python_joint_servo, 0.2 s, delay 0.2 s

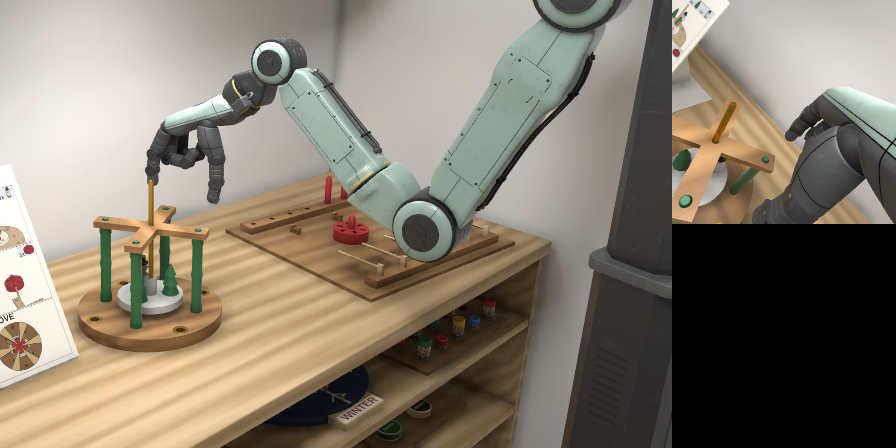R joints -19 19 114 9 -90 -4, 613 242 206, 5 10 -99, 89 45 9, 61, tips 20 1 149, 20 111 150, 8 52 90, -13 48 80. Torso joints 718. Base. Camera -594 1101 726, 66 -66 -36, -69 -72 7
arm.servo_j([-0.331, 0.328, 1.982, 0.150, -1.579, -0.065])
arm.gripper.move(0.061)
arm.move_thumb(0.020, 0.001, 0.149)
arm.move_index(0.020, 0.111, 0.150)
arm.move_middle(0.008, 0.052, 0.090)
arm.move_ring(-0.013, 0.048, 0.080)
torso.move(0.718)
base.move(0.000, 0.000, 0.000)

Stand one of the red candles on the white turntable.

arm.servo_j([-0.113, 0.266, 1.989, 0.217, -1.454, -0.183])
arm.gripper.move(0.037)
arm.move_thumb(0.020, 0.018, 0.149)
arm.move_index(0.020, 0.094, 0.150)
